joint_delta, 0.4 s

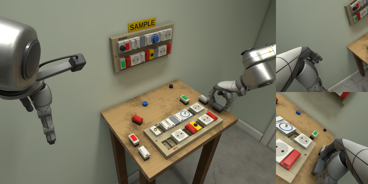R joints 74 88 -87 133 -133 56 -101, 479 -302 38, 0 0 -100, 100 0 0, 41, tips 14 21 134, 25 78 135, 7 78 135, -11 44 69. L joints 46 90 -9 114 -94 90 -144, 502 364 315, 0 0 -100, -100 0 0, 104, tips 9 10 133, 25 -112 135, 6 -113 135, -11 -113 131. Torso joints 631. Base. Camera 140 355 605, 67 -43 -60, -56 -83 -2

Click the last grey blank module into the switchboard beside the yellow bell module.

R585451528541577601540484t503533490i498482495m500484495r500500496 L500499499499499500500500 B500500500
